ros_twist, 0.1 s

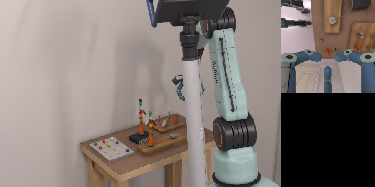R 397 -172 178, 0 1 -100, 86 -51 0, 32, tips 0 -24 132, 21 12 132, -21 11 132. Base. Camera -991 1041 937, 77 -53 -36, -57 -82 -2

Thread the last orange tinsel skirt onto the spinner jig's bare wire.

twist: {linear: {x: -0.017, y: -0.139, z: -0.193}, angular: {x: 0.00, y: 0.00, z: 0.00}}
gripper: {position: 0.032}
thumb: {thumb_x: 0.000, thumb_y: 0.000, thumb_z: 0.000}
index: {index_x: 0.000, index_y: 0.000, index_z: 0.000}
middle: {middle_x: 0.000, middle_y: 0.000, middle_z: 0.000}
cmd_vel: {linear: {x: 0.000, y: 0.000}, angular: {z: 0.00}}
